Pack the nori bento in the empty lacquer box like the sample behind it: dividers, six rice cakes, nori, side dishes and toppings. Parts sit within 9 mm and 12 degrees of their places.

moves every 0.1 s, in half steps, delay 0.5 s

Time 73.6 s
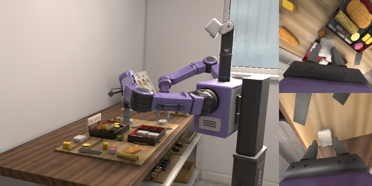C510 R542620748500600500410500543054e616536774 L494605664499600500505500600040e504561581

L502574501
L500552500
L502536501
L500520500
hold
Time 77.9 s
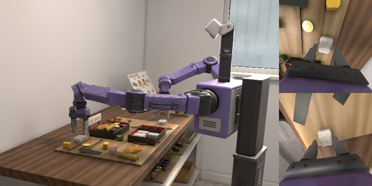C510 R542620748500600500410500543054e616536774 L429622648500600500406500535053e498566601

hold
L500500500500502500497
L500500500500502500496
hold
L502498501500500500497
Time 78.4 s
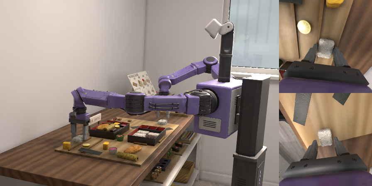C510 R542620748500600500410500543054e616536774 L429627648500600500406500535053e498568601

hold
L500498500500500500497
hold
L499500502
hold
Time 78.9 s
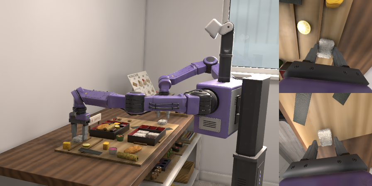C510 R542620748500600500410500543054e616536774 L429627648500600500407500536047e498568601

L500500500500500500497
hold
hold
hold
R498512499500498500500 L502482501
R498526499500496500500 L506460500500502500500
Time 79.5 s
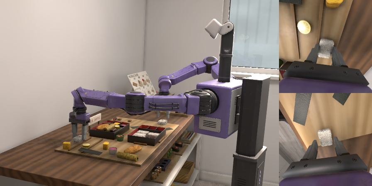C510 R542620748500600500410500543054e616536774 L429627648500600500407500536043e498568601

R498534499 L531426502500514500497
R500532500 L562406502500530500496e511466443
R502520501 L609418504500554500509e521474411
R502510499500498500497 L644444503500572500497e529490398
L671476503499586498500e535502398
R501500498500500500497 L679492504499590498500e536508410
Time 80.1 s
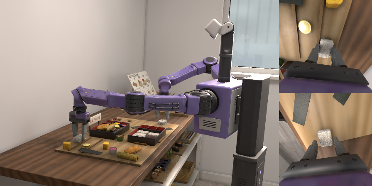C510 R541622748500600500409500541054e615538774 L429623648500600500407500536041e498566599

R500500500 L656500504499578498497
R500500500500500500497 L601500502499550498500
L546500500501524498497
hold
R498500501500500500497 L500502500501502498497
